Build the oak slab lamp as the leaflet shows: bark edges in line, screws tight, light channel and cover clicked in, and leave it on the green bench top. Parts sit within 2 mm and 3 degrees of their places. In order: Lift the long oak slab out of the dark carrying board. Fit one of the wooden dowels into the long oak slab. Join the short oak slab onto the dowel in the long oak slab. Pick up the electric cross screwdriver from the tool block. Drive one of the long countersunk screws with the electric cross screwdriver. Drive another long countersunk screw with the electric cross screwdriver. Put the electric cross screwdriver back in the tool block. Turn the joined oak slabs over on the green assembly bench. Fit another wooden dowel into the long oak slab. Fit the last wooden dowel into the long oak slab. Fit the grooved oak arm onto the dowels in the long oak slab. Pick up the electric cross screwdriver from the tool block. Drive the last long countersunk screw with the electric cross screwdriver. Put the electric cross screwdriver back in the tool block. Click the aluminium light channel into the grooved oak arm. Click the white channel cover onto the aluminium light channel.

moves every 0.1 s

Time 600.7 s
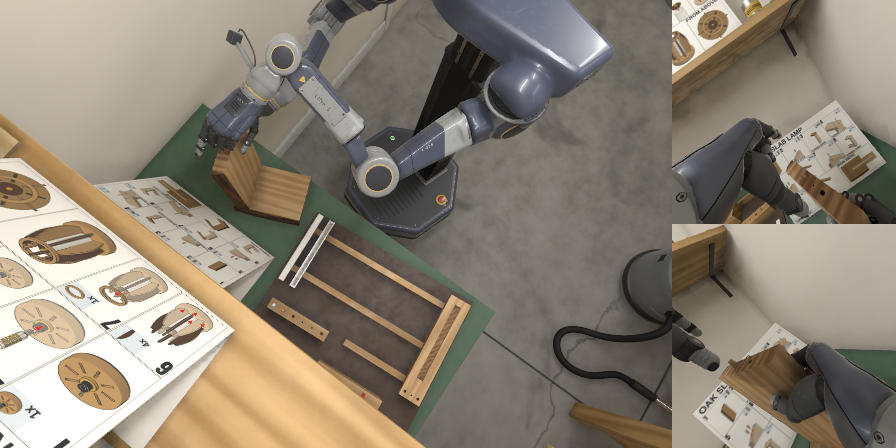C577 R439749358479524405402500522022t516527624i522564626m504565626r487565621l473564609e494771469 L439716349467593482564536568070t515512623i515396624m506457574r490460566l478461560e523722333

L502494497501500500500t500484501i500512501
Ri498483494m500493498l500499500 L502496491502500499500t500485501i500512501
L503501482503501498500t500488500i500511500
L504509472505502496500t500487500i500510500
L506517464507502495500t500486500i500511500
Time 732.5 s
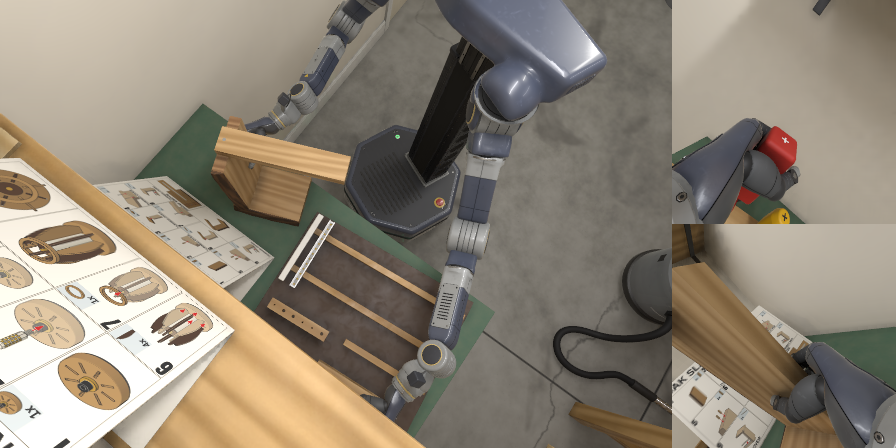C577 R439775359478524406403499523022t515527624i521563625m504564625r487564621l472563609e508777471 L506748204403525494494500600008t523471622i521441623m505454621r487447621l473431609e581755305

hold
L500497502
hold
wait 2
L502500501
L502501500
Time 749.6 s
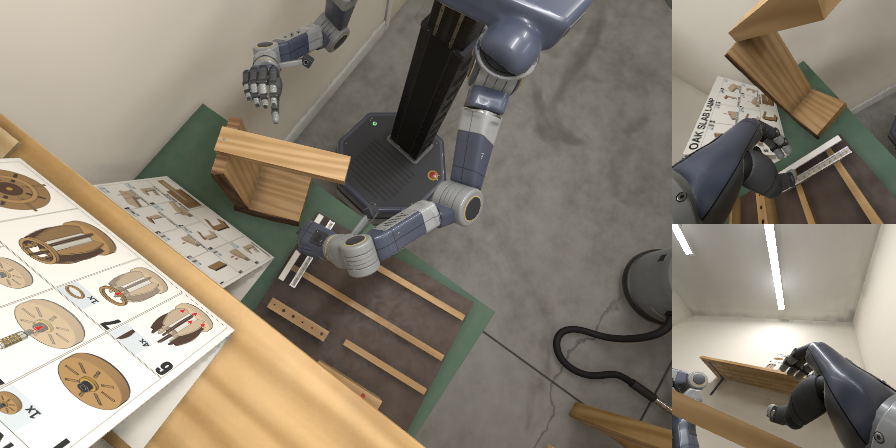C577 R467713365513500401499400500052t515513625i521580625m504580625r488581622l473582609e496781467 L491764303500600500586500450022t515472624i523434625m506434626r490460566l478461559e572742323

hold
hold
R500500502
hold
hold
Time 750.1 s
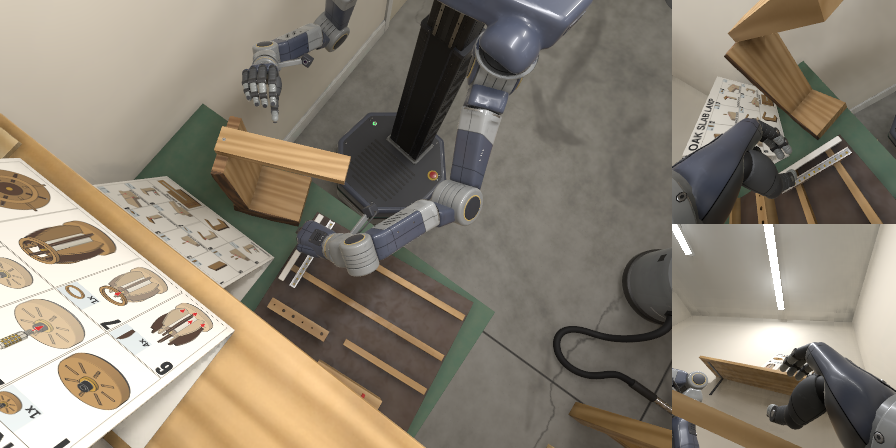C577 R467713365512499401499400500052t515513625i521580625m504580625r488581622l473582609e496781467 L491764303500600500586500449022t515472624i523434625m506434626r490460566l478461559e572742323

hold
R501500501 L501500501
R501506502e498506500 L500505501e499506500
R501514502e498515500 L500514501e499514500
R500521501e499521499 L501521501e499521500
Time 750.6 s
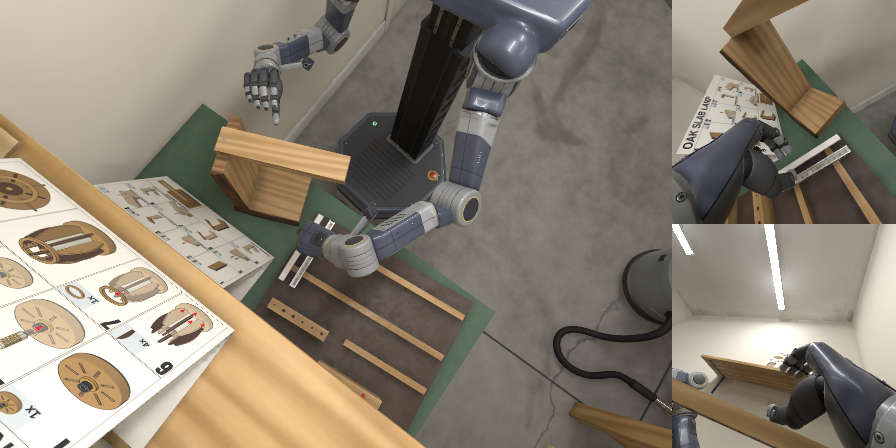C577 R467717365512499401499400500052t515513625i521580625m504580625r488581622l473582609e497784467 L491768303500600500586500449022t515472624i523434625m506434626r490460566l478461559e572746323

R500525500e502522499 L501525501e499523501
R501526501e503521499 L501525501e500523501
R501521502e500521500 L501522501e499521500
R501518502e496520500 L501518501e499519499
R501513501e492518501 L500513501e498516498
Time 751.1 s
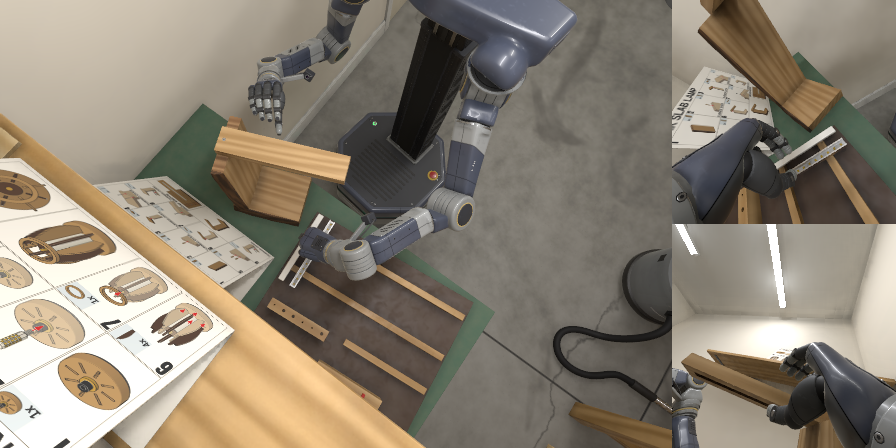C577 R467730365512500401499400500052t515513625i521580625m504580625r488581622l473582609e497796467 L491781303500600500586500449022t515472624i523434625m506434626r490460566l478461559e572758323

hold
hold
hold
hold
hold
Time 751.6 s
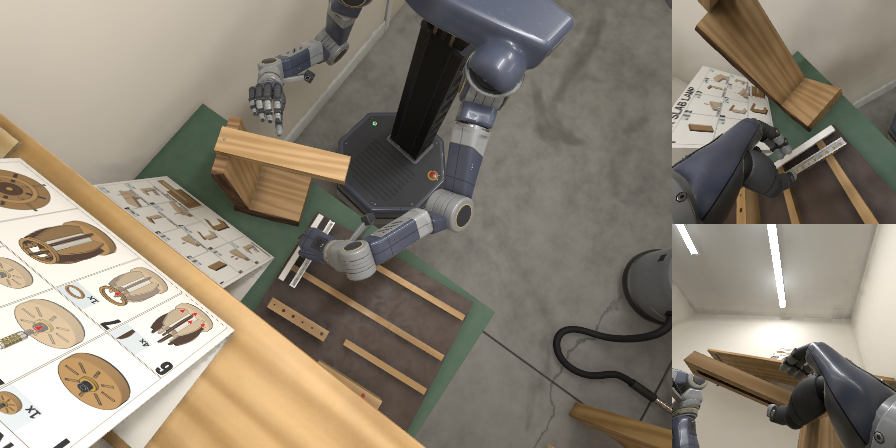C577 R467730365512499401499400500052t515513625i521580625m504580625r488581622l473582609e496798467 L491781303500600500586500449022t515472624i523434625m506434626r490460566l478461559e572760323

L498506503
L496512505
L494520506
L493525506
L495526505
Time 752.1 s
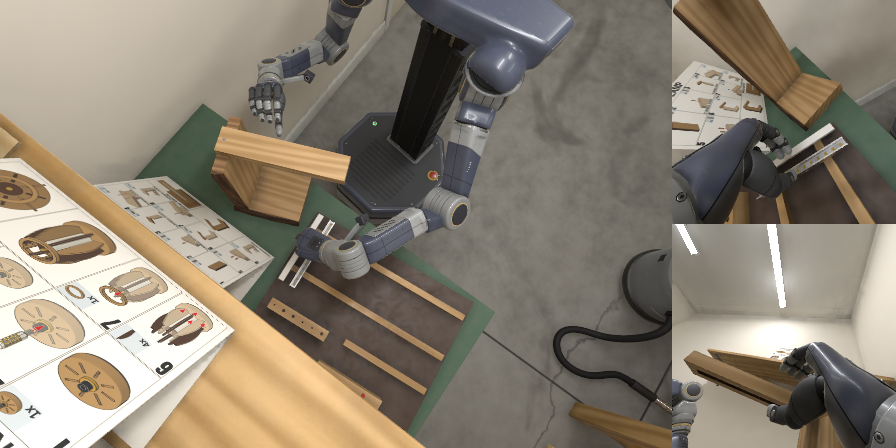C577 R467730365512500401499400500052t515513625i521580625m504580625r488581622l473582609e496798467 L488791305500600500586500449022t515472624i523434625m506434626r490460566l478461559e571763325

L497524503500500500500
L499517502
L501510501
L501504501
hold
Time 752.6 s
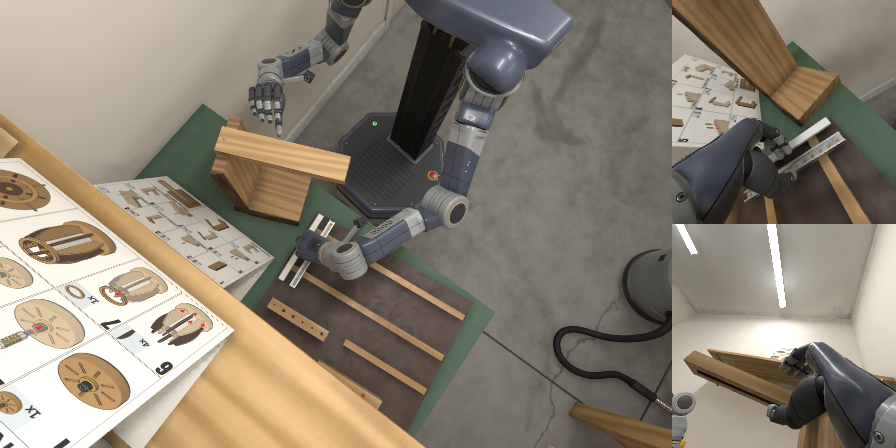C577 R467730365512500401499400500052t515513625i521580625m504580625r488581622l473582609e496798467 L487798306500600500586500449022t515472624i523434625m506434626r490460566l478461559e571767327

hold
L500501501
L500504501
L500507501
L501508500
L501508500
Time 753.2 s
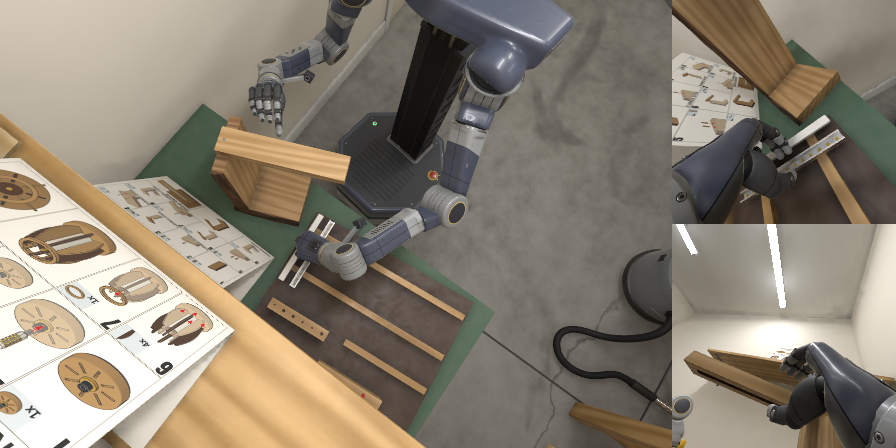C577 R467730365512500401499400500052t515513625i521580625m504580625r488581622l473582609e496798467 L487801306500600500586500449022t515472624i523434625m506434626r490460566l478461559e571768328

L501508501
L500506501
L500504501
hold
hold
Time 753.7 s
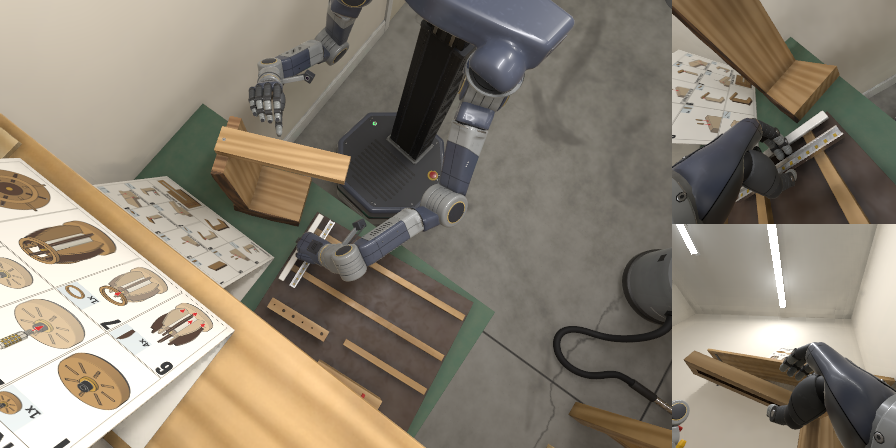C577 R467730365512500401499400500052t515513625i521580625m504580625r488581622l473582609e496798467 L487804305500600500586500449022t515472624i523434625m506435625r490460566l478461559e571769328

Lt500497500i500503500m500504500
Li500504500m500505500
Lt500496500i500504500m500505500
Li500504500m500505499
Lt500502500i500504500m500500499
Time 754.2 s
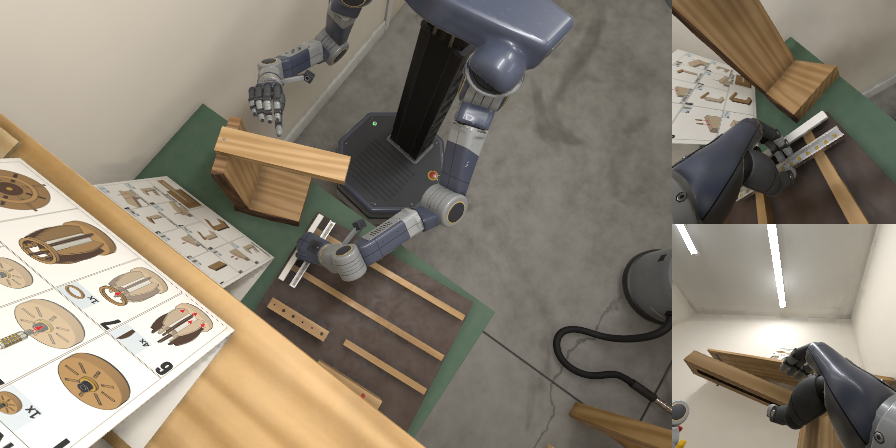C577 R467730365512500401499400500052t515513625i521580625m504580625r488581622l473582609e496798467 L487804306500600500586500449015t515469624i523439625m506439626r490460566l478461559e571769329

Li500505500
Lt500498500i500500499m500501500
Lt500491498i500501499m500504499r500500498l501500499
Lt501490498r500500497l501500497
hold
